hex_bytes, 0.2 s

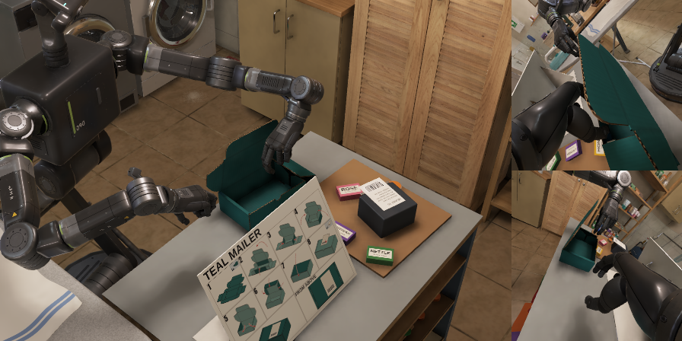R -168 1266 1277, 14 97 20, 82 -23 53, 49, tips 15 15 124, 24 80 125, 6 78 125, -9 40 66, -21 39 60. L 46 1271 1483, 1 100 -4, 68 2 73, 52, tips 15 -14 124, 24 -81 126, 6 -81 125, -10 -40 66, -21 -39 59. Base. Camera 2279, -1 66 75, 100 1 0

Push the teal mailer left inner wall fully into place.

86B9858EB80F7AA7969197FD82B8038007D08008007C87FE8008008008008008007EF8827EC8B07FB76A85D80180680180080C80180080B801800800800800800800800800800
